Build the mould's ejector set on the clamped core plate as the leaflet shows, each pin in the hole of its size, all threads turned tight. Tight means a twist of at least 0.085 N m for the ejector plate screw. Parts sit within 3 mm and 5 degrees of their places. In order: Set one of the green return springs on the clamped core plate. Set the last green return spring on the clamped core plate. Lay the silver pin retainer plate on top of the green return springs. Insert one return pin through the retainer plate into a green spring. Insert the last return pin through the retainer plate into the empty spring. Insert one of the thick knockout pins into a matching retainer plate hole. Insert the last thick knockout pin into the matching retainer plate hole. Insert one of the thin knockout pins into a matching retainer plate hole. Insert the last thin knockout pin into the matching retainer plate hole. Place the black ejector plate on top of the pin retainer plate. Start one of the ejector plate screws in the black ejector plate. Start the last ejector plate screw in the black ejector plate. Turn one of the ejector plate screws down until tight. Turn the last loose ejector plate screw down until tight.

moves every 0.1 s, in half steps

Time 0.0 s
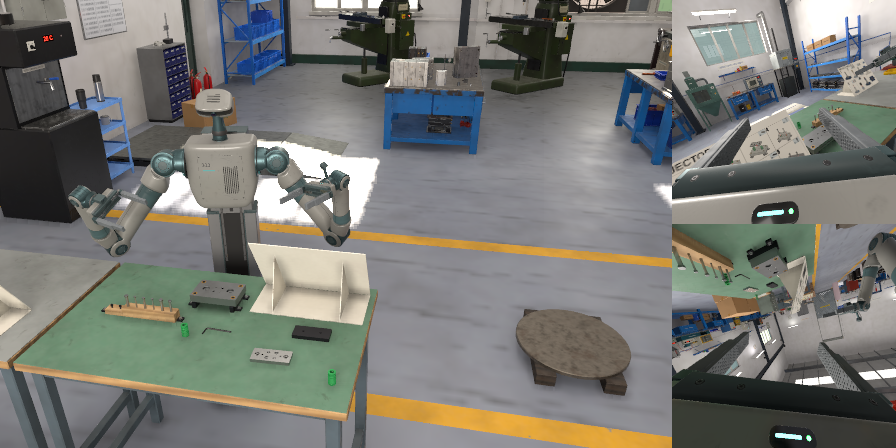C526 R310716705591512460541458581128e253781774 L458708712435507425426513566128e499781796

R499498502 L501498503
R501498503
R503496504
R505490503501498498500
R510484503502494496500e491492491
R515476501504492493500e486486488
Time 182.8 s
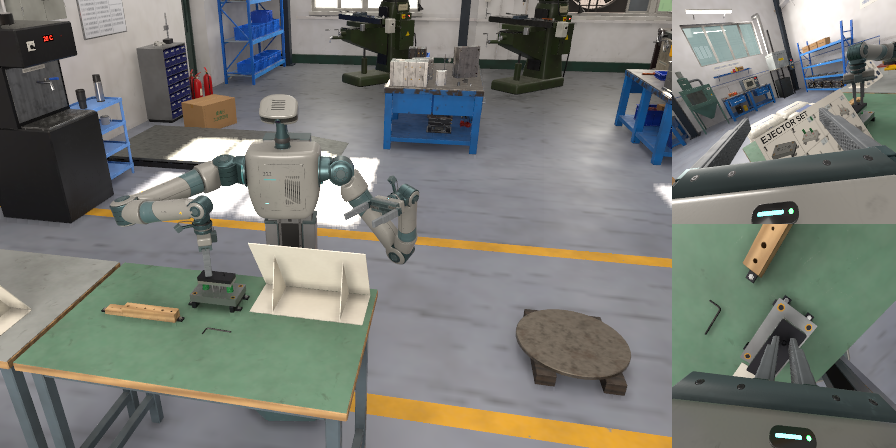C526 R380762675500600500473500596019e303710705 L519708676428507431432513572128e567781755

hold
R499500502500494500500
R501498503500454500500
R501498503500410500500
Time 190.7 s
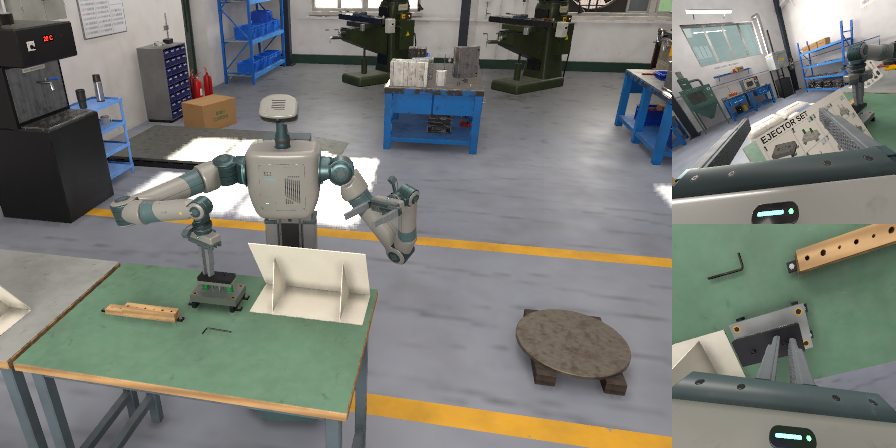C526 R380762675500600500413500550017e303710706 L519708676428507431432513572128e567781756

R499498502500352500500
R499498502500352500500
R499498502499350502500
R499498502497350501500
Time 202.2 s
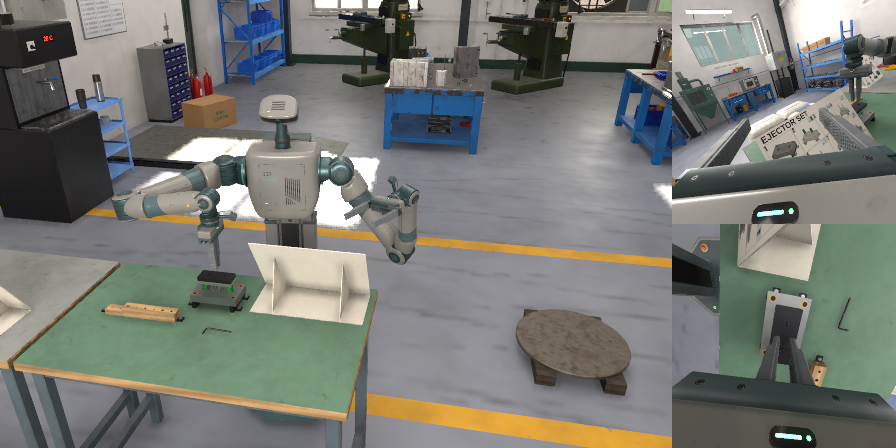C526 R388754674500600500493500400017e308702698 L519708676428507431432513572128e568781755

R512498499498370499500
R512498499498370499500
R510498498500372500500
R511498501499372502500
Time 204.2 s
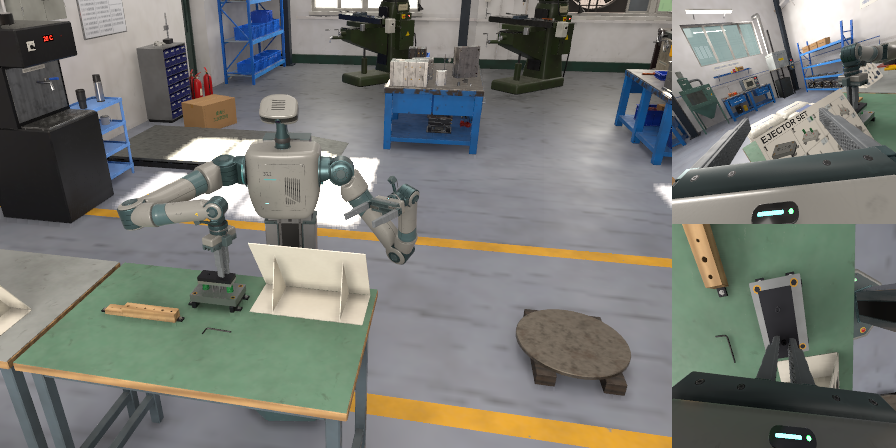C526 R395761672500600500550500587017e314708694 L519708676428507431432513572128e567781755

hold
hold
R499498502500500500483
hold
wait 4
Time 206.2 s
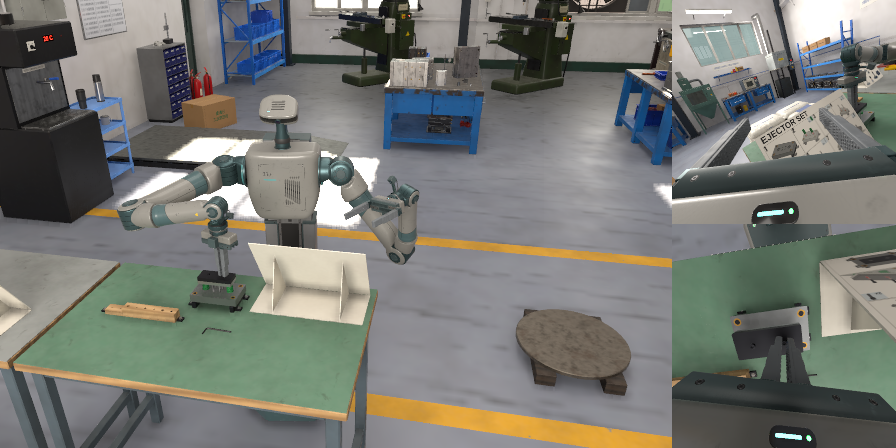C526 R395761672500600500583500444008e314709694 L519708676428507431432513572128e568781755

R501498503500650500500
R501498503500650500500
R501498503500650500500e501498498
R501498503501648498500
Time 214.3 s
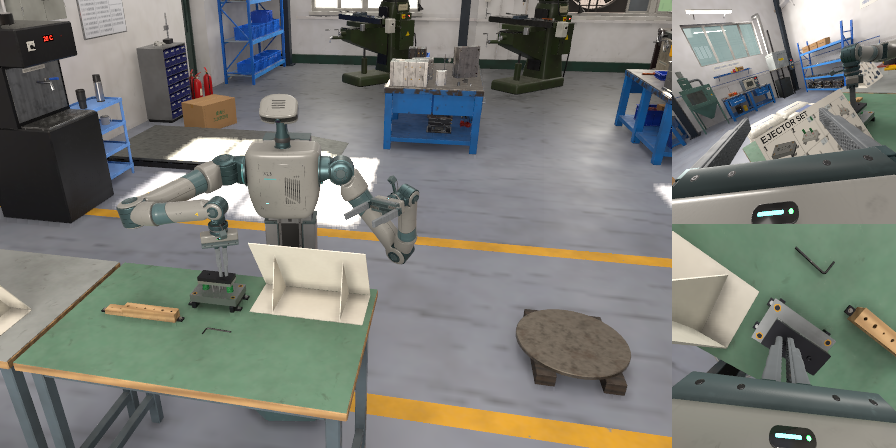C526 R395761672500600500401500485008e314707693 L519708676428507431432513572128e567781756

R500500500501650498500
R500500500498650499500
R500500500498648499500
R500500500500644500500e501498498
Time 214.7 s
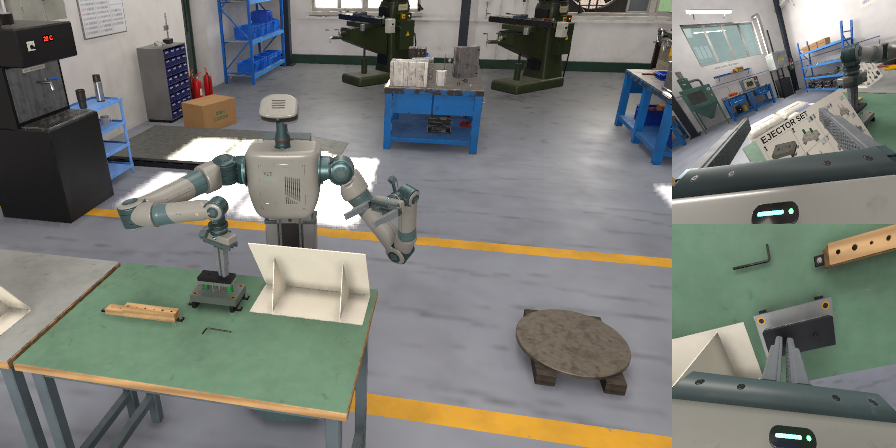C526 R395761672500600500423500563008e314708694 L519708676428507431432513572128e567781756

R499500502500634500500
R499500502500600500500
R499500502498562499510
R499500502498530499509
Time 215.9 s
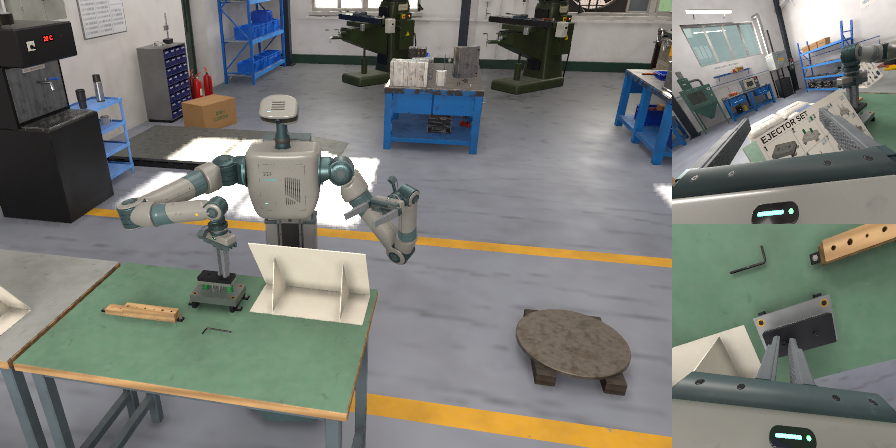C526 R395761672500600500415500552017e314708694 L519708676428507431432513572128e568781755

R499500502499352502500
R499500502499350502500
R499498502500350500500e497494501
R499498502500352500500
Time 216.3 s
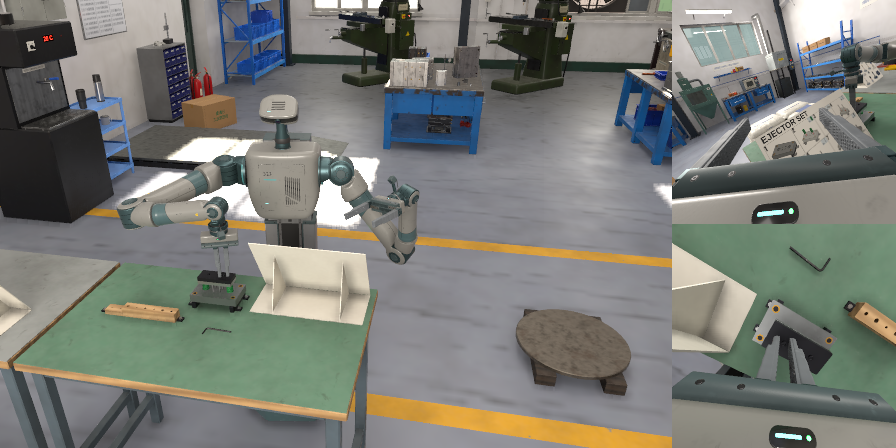C526 R395762672500600500404500472017e314708694 L519708676428507431432513572128e568781755

R499498502500352500500
R499498502497352501500
R499498502497350501500
R499498502497350501500
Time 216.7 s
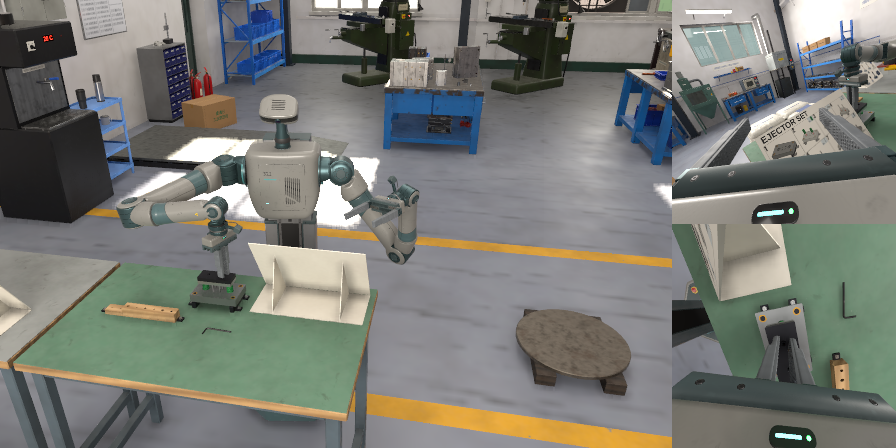C526 R395761672500600500456500410017e314707694 L519708676428507431432513572128e567781756

R498498504499352502500
R498500504500352500500
R501500503500352500500e504494497
R501498503500350500500
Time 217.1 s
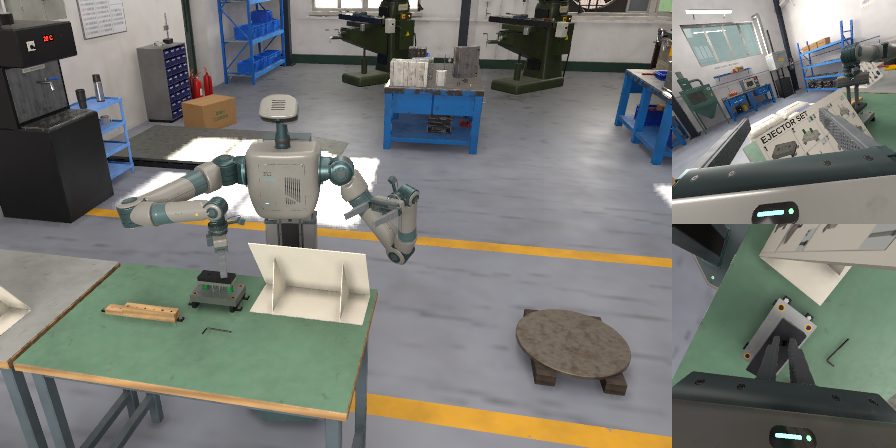C526 R395762672500600500537500407017e314707694 L519708676428507431432513572128e567781755

R499498502497350501500
R499498502497350501500
R499498502497352501500
R499498502500352500500
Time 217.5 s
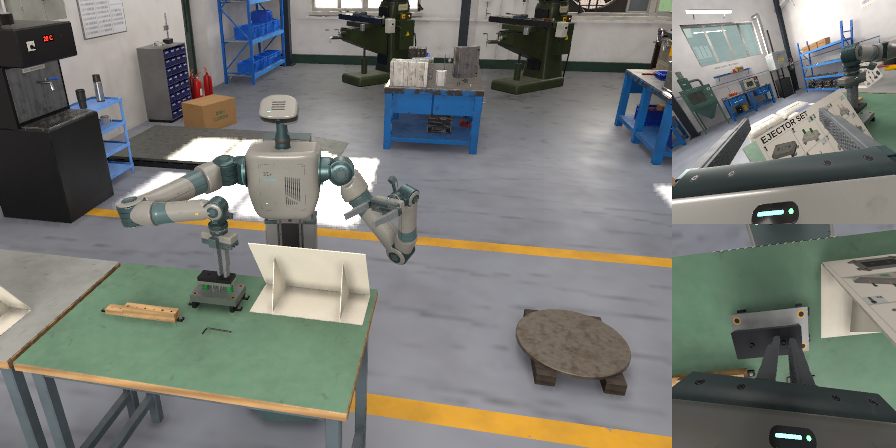C526 R395761672500600500594500466017e314706694 L519708676428507431432513572128e568781755

R499500502500352500500
R499500502500350500500e500494500
R499500502499350502500
R499498502497352501500
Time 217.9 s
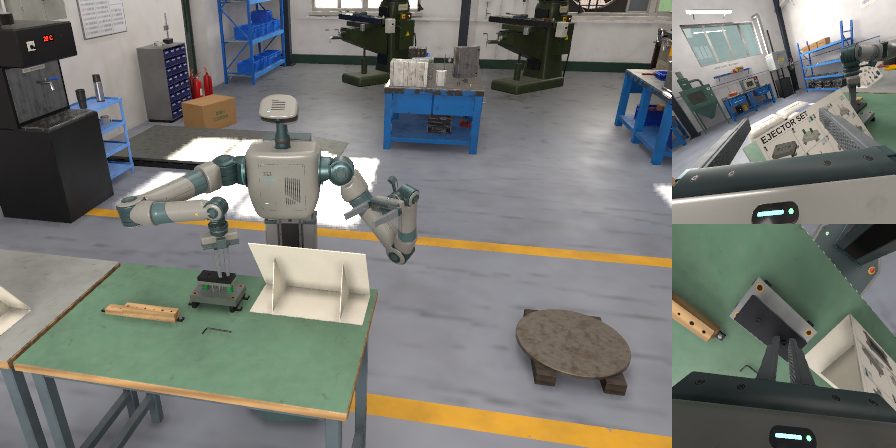C526 R395762672500600500588500547017e314706694 L519708676428507431432513572128e568781755

R499498502498360499500
R499498502500398500500
R499498502500442500500
hold
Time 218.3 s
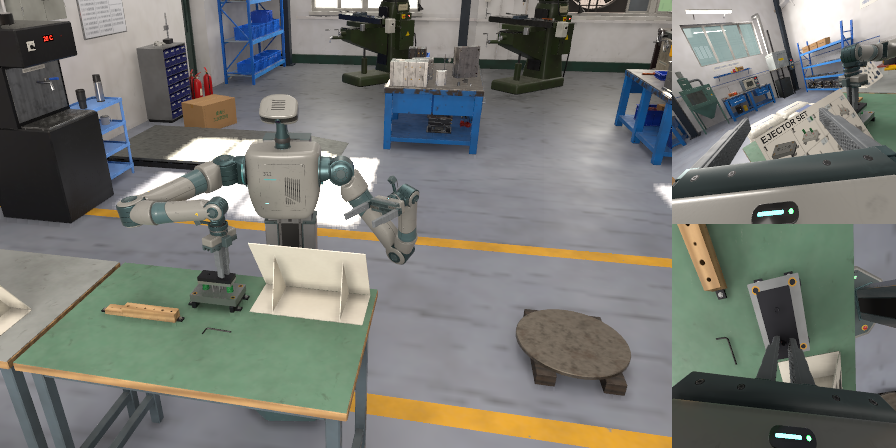C526 R395762672500600500552500586017e314705694 L519708676428507431432513572128e567781755

hold
hold
hold
hold
R498500504500500500483
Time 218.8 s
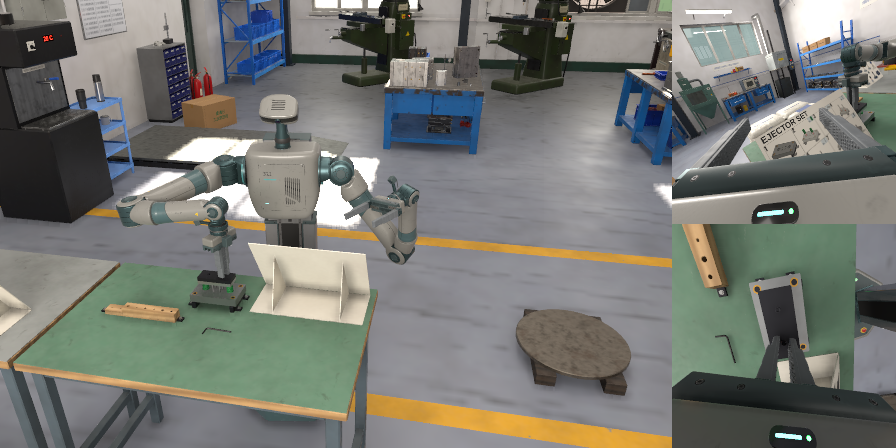C526 R395762672500600500550500586016e314705694 L519708676428507431432513572128e567781755

hold
hold
hold
R499500502500508500500
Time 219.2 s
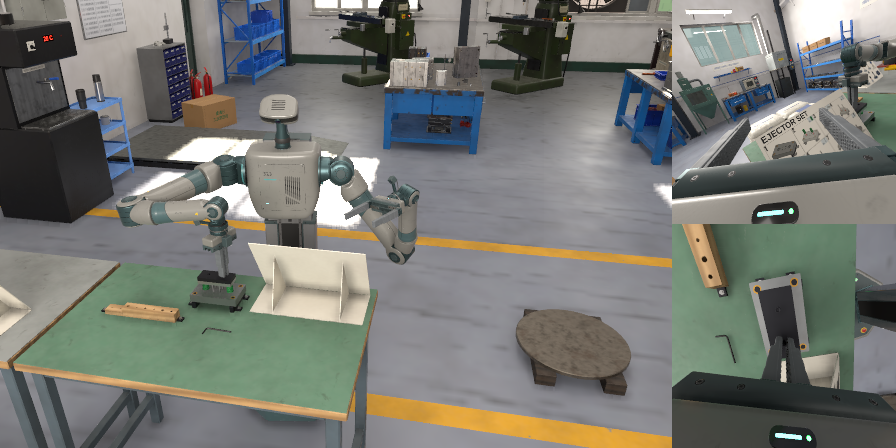C526 R395761672500600500550500586008e314705694 L519708676428507431432513572128e567781755

R499500502500546500500
R499500502500590500500
R499500502500624500500
R498500504501640498500
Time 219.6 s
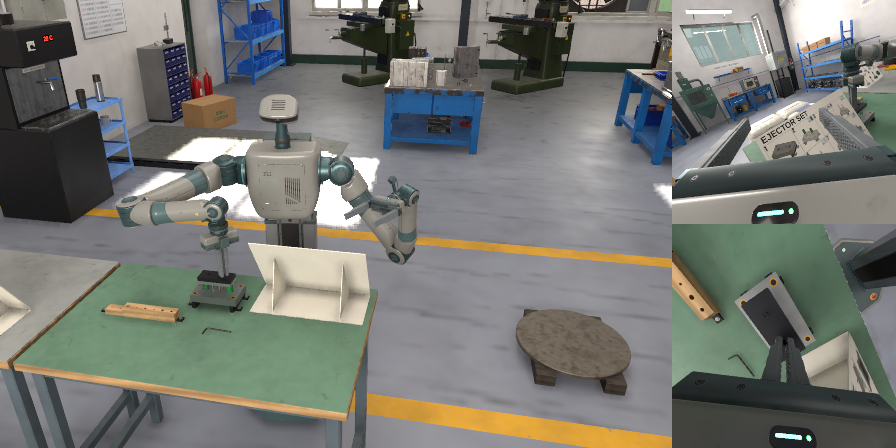C526 R395762672500600500585500553008e314706694 L519708676428507431432513572128e567781755

R498500504501646498500e499502502
R498500504501648498500
R500500504500650500500
R501500503500650500500
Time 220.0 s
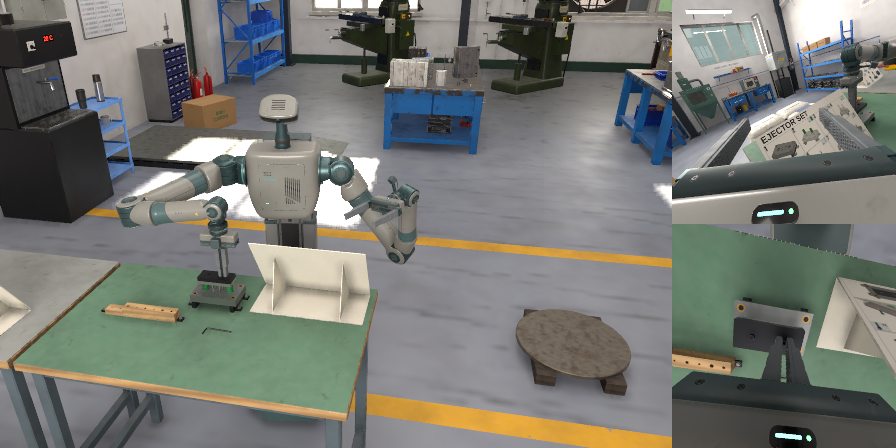C526 R395762672500600499596500473008e313706694 L519708676428507431432513572128e567781756

R501500503501650498500
R501500503501648498500e500502500
R501500503501648498500
R501500503501648498500
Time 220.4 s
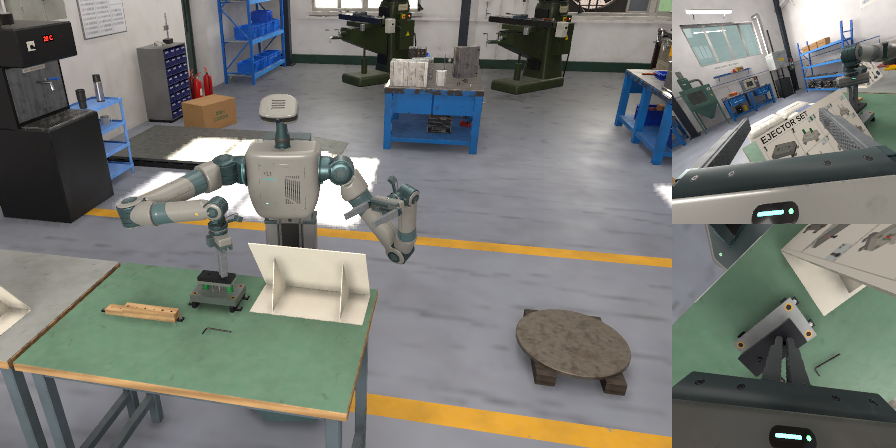C526 R395762672500600499544500410008e314706694 L519708676428507431432513572128e567781756

R501500503501650498500
R501500503501650498500
R501500503501650498500e500502500
R502500501501648498500
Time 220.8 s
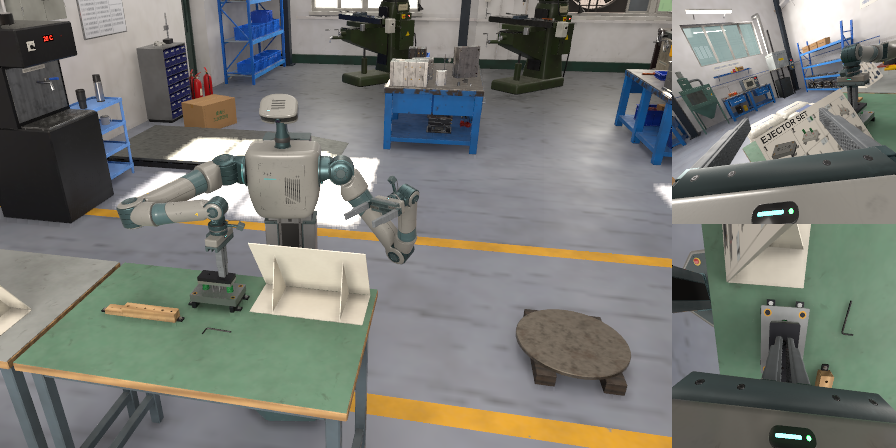C526 R395762672500600500463500407008e314707694 L519708676428507431432513572128e567781756

R502500501501648498500
R502500501501648498500
R502500501501650498500
R502500501501650498500e497500501
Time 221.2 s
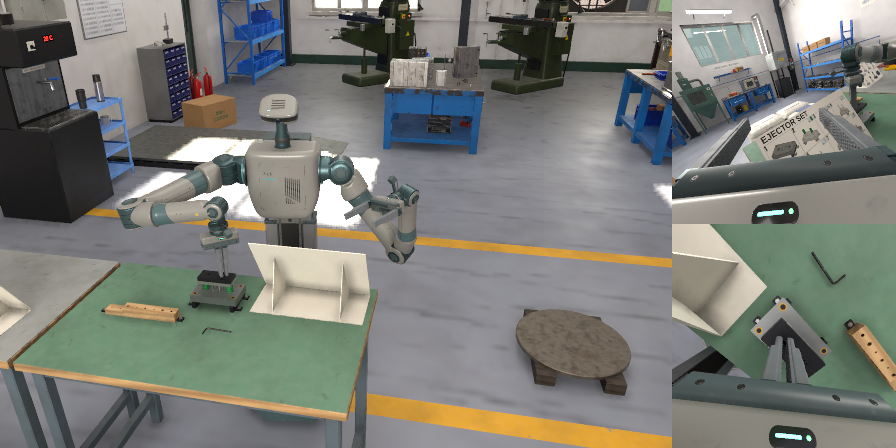C526 R395762672500600500406500465008e314708694 L519708676428507431432513572128e567781756

R500500500501650498500
R500500500500650500500
R500500500500648500500
R500500500498648499500
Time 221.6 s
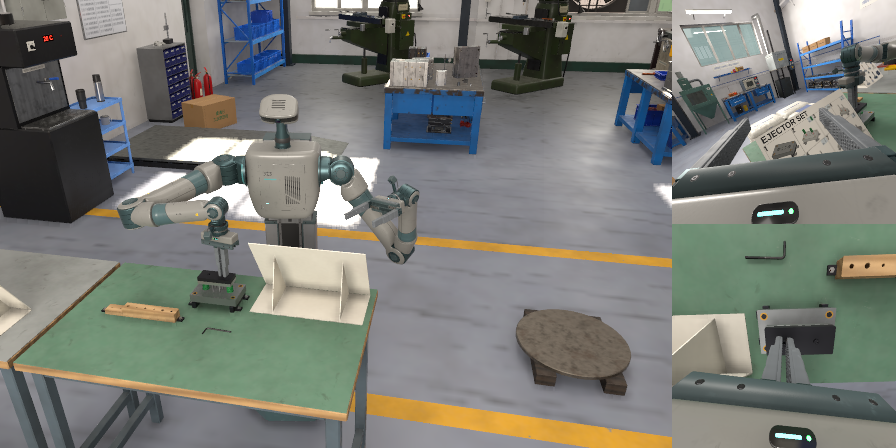C526 R395762672500600500411500546008e314708693 L519708676428507431432513572128e567781756

R500500500498644499500
R500500500498634499500
R499500502500600500500
R499500502500562500510
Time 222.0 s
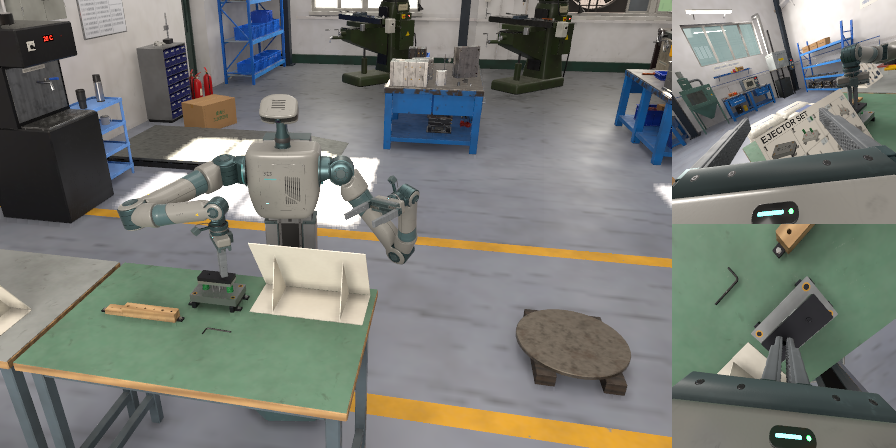C526 R395762672500600500461500592008e314709693 L519708676428507431432513572128e567781756

R499500502500530500509
hold
R499498502
R499496502498492499500
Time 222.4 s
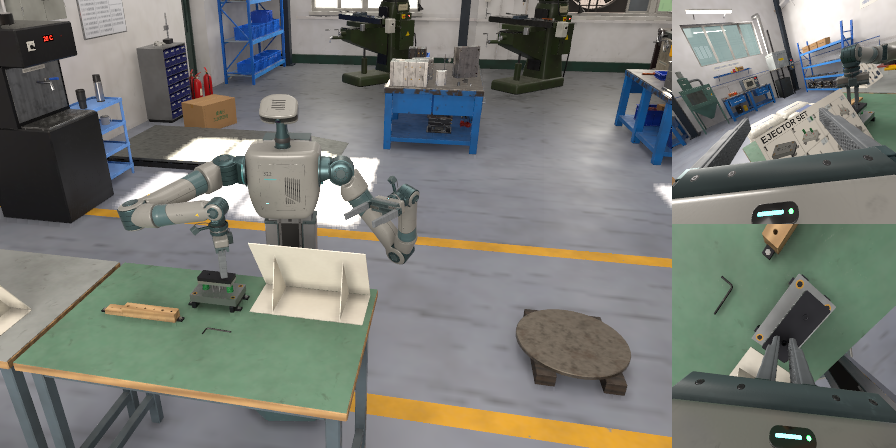C526 R395762672500600500469500595017e314709693 L519708676428507431432513572128e567781756

R499498502498452499500
R499498502498408499500e500492500
R499498502500374500500
R499498502500360500500
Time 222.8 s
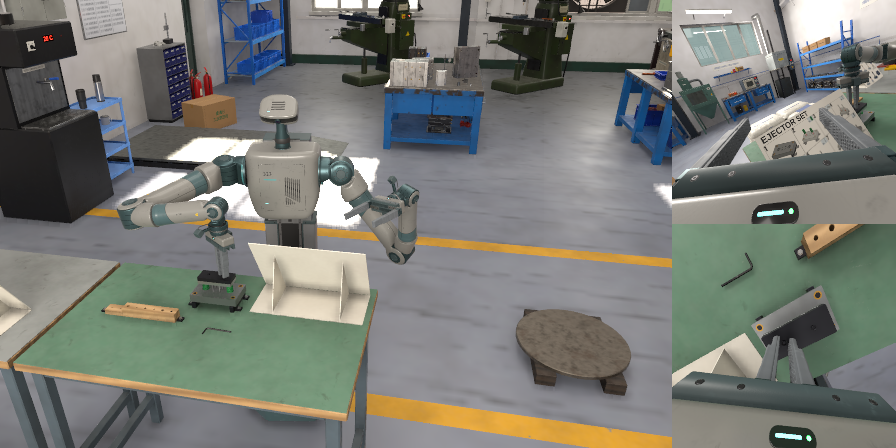C526 R395762672500600500427500569017e314708694 L519708676428507431432513572128e568781755

R499498502500354500500
R499498502499352502500
R499498502499352502500
R499498502499350502500
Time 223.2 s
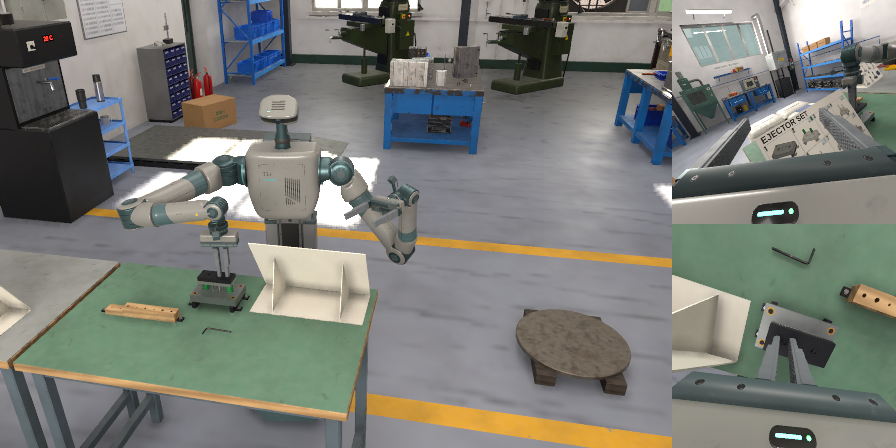C526 R395762672500600500400500493017e314708694 L519708676428507431432513572128e568781755

R499500502500350500500e500494500
R499500502500350500500
R499498502500352500500
R499498502498352499500
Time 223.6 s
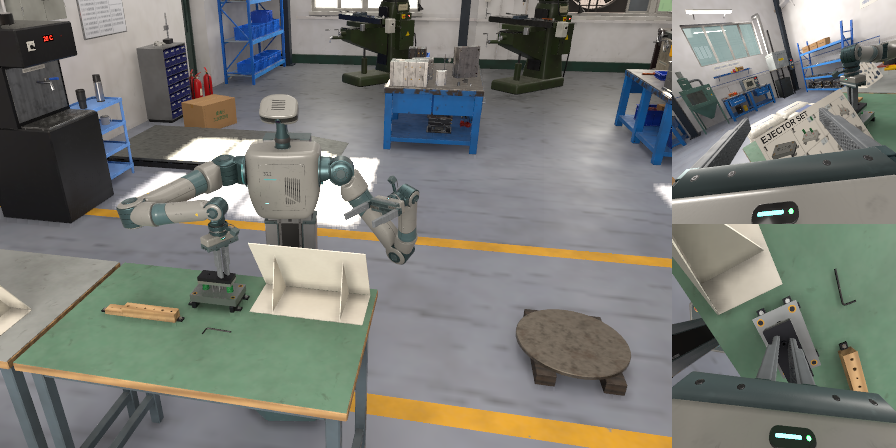C526 R395762672500600500431500428017e314707694 L519708676428507431432513572128e567781756

R499498502497352501500
R499498502497350501500
R499498502499350502500
R499498502499350502500
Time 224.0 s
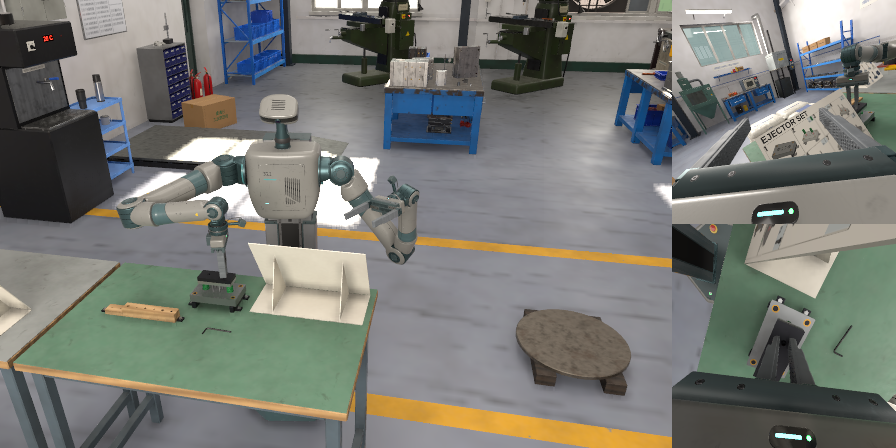C526 R395762672500600500518500402017e314707694 L519708676428507431432513572128e567781756

R499498502500352500500e497492501
R499500502500352500500
R499498502500352500500
R498500504498352499500
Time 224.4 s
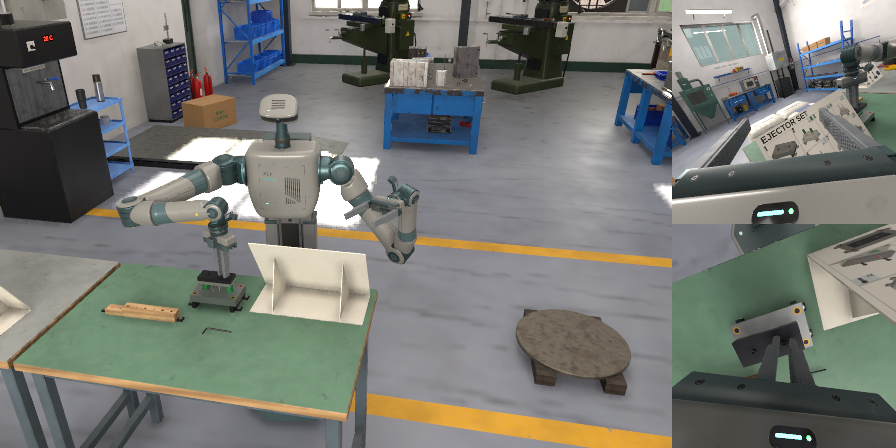C526 R395762672500600500585500447017e314706694 L519708676428507431432513572128e567781756

R498498504498350499500
R498500504497350501500
R499498502499350502500
R501498503499352502500
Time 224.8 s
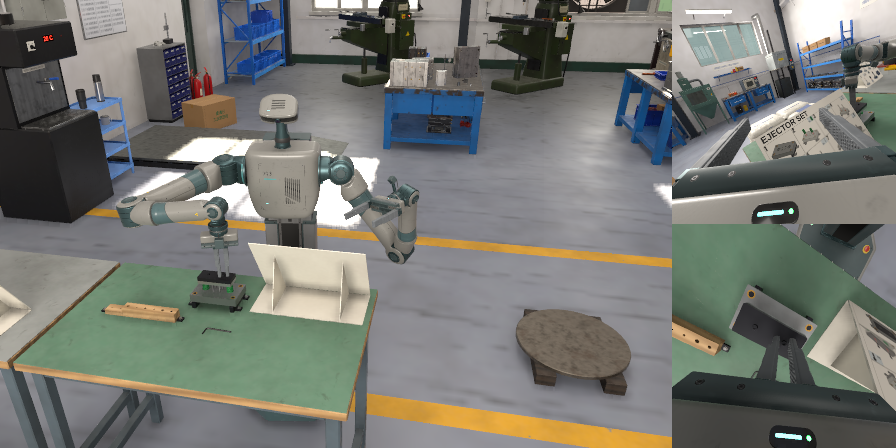C526 R395762672500600500596500528017e314706694 L519708676428507431432513572128e567781756

R501498503500352500500
R499500502500360500500
R499500502500398500500
R499498502500442500500
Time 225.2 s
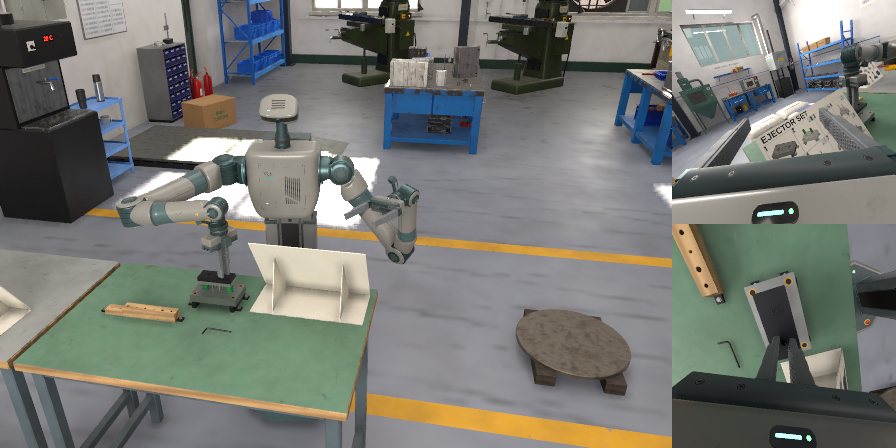C526 R395762672500600500555500583017e314706694 L519708676428507431432513572128e567781756

R499498502
hold
hold
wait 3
R499500502500500500483
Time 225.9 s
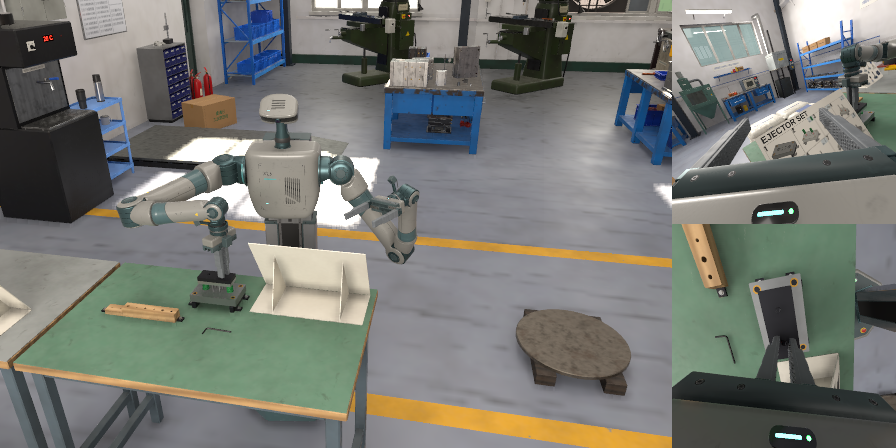C526 R395762672500600500550500586017e314706694 L519708676428507431432513572128e567781756

hold
hold
hold
R499500502498508499500e500492500
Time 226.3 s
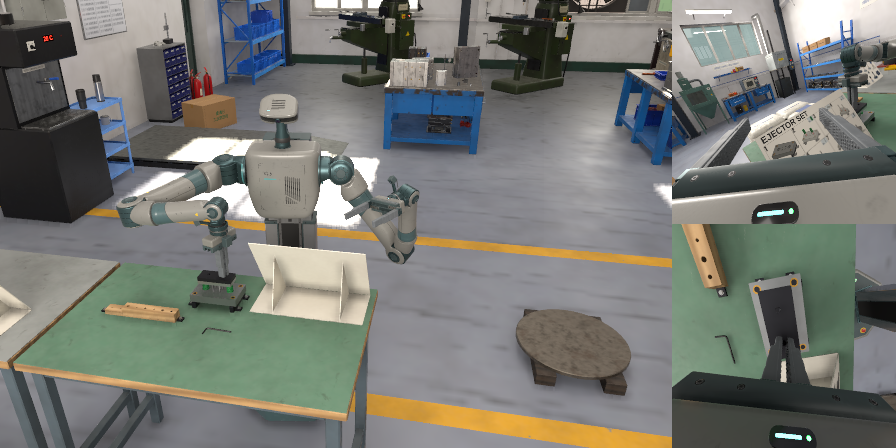C526 R395762672500600500550500587008e314706694 L519708676428507431432513572128e567781756

R499500502500546500500
R499500502500590500500
R499500502500626500500
R499500502500642500500
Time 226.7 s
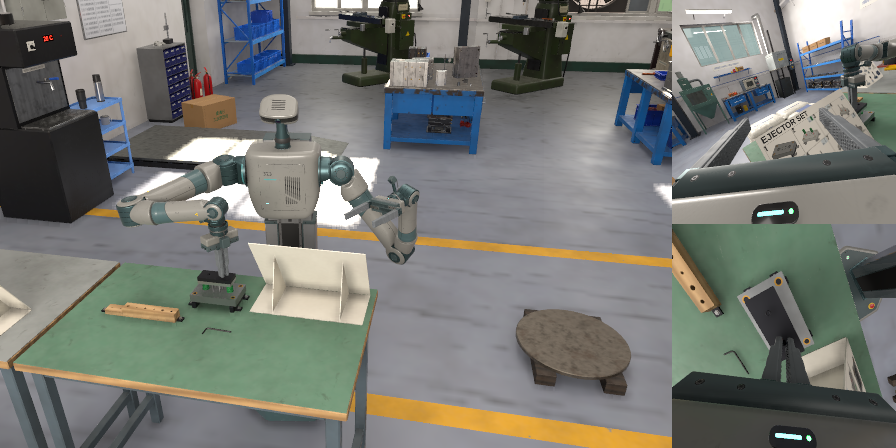C526 R395762672500600500579500561008e314705694 L519708676428507431432513572128e567781755

R499500502500648500500
R499500502500648500500
R499500502500650500500
R501500503501650498500
